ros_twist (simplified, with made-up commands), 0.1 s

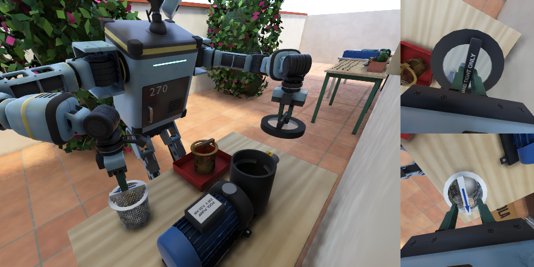R 334 -365 188, 1 0 -100, 95 -31 0, 44. L 575 216 271, 0 -1 -100, 99 16 0, 17. Base. Camera 800 -475 592, -62 60 -50, 71 71 -3

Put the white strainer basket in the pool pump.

right_twist: {linear: {x: -0.008, y: 0.006, z: -0.091}, angular: {x: 0.00, y: 0.00, z: -0.09}}
right_gripper: {position: 0.044}
left_twist: {linear: {x: 0.000, y: 0.000, z: 0.000}, angular: {x: 0.00, y: 0.00, z: 0.00}}
left_gripper: {position: 0.000}
cmd_vel: {linear: {x: 0.000, y: 0.000}, angular: {z: 0.00}}
